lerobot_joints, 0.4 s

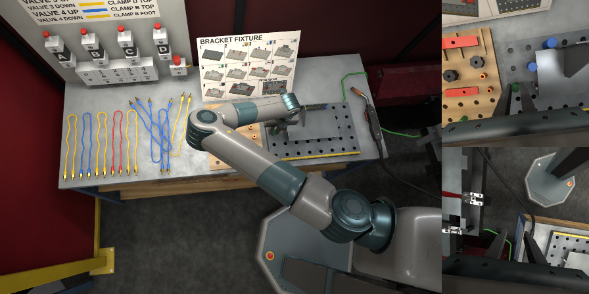R joints 82 43 -92 125 -99 87 -118, 486 -182 161, 0 0 -100, -34 94 0, 46. L joints 71 71 -100 123 -111 71 75, 433 394 46, 0 0 -100, 33 -94 0, 21. Torso joints 790. Base. Camera -40 532 1199, 29 6 -96, 24 -97 2
{"right_j1.pos": 82.5, "right_j2.pos": 43.4, "right_j3.pos": -92.4, "right_j4.pos": 124.7, "right_j5.pos": -99.1, "right_j6.pos": 87.0, "right_j7.pos": -118.3, "right_grip.pos": 36, "left_j1.pos": 71.3, "left_j2.pos": 71.1, "left_j3.pos": -100.0, "left_j4.pos": 122.7, "left_j5.pos": -111.2, "left_j6.pos": 70.5, "left_j7.pos": 75.2, "left_grip.pos": 16, "t1.pos": 789.8, "forward.pos": 0.0, "left.pos": 0.0, "turn_left.pos": 0.0}

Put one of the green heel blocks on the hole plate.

{"right_j1.pos": 82.5, "right_j2.pos": 43.4, "right_j3.pos": -92.4, "right_j4.pos": 124.7, "right_j5.pos": -99.1, "right_j6.pos": 87.0, "right_j7.pos": -118.3, "right_grip.pos": 36, "left_j1.pos": 69.4, "left_j2.pos": 70.3, "left_j3.pos": -100.4, "left_j4.pos": 121.3, "left_j5.pos": -112.9, "left_j6.pos": 68.8, "left_j7.pos": 75.4, "left_grip.pos": 0, "t1.pos": 789.8, "forward.pos": 0.0, "left.pos": 0.1, "turn_left.pos": 0.0}
